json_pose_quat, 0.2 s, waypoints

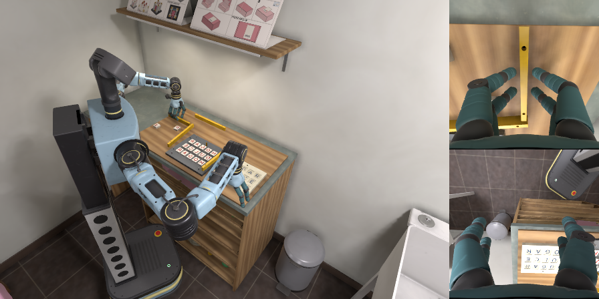R 392 -343 163, 0 0 -100, -50 86 0, 112, tips 19 -66 131, 19 66 131, -19 66 131, -19 -66 131. L 429 461 43, 0 0 -100, 89 46 -1, 23, tips 19 20 131, 19 -20 131, -19 -20 131, -19 20 131. Base. Camera 26 -937 967, 37 68 -64, 90 -44 5
{"right": {"position": [0.392, -0.343, 0.163], "rotation": [0.002, 0.260, -0.966, -0.001], "gripper": 0.112, "thumb": [0.019, -0.066, 0.131], "index": [0.019, 0.066, 0.131], "middle": [-0.019, 0.066, 0.131], "ring": [-0.019, -0.066, 0.131]}, "left": {"position": [0.429, 0.461, 0.043], "rotation": [0.001, -0.520, -0.854, 0.002], "gripper": 0.023, "thumb": [0.019, 0.020, 0.131], "index": [0.019, -0.020, 0.131], "middle": [-0.019, -0.020, 0.131], "ring": [-0.019, 0.020, 0.131]}, "base": [0.000, 0.000, 0.000]}

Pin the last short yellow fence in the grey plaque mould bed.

{"left": {"position": [0.429, 0.461, 0.038], "rotation": [-0.002, -0.516, -0.856, -0.001]}}
